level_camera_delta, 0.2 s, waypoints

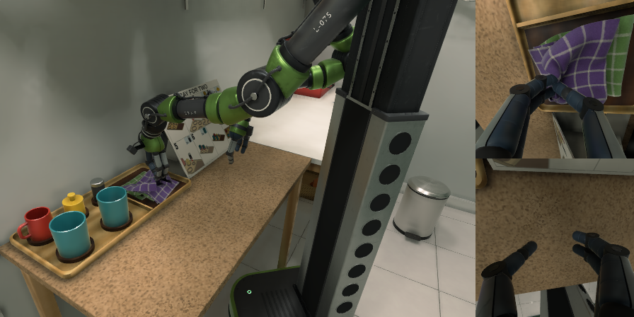R 18 490 938, -6 98 21, 42 -17 89, 55, tips 0 -37 145, 12 35 146, -12 35 146. L -235 523 830, 13 99 -12, -73 17 66, 0, tips 0 5 145, 12 -3 147, -12 -4 147. Base. Camera 592, 2 47 88, 100 -5 0

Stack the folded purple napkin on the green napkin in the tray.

R500500500500500500501t500500500i500500500m500500500 L518521492500500500500t500479489i500517491m500516492
